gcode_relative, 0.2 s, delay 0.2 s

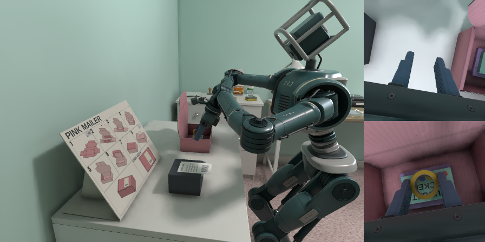R 505 -52 73, 60 1 -80, 1 -100 -1, 42. L 480 155 124, 45 0 -89, 0 -100 0, 34. Base. Camera 379 1068 483, 17 -94 -30, -98 -18 -1

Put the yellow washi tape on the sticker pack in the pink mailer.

T1 G91 G1 X0.3 Y0.0 Z-4.0 A0.0 B0.0 C0.0 S52.7
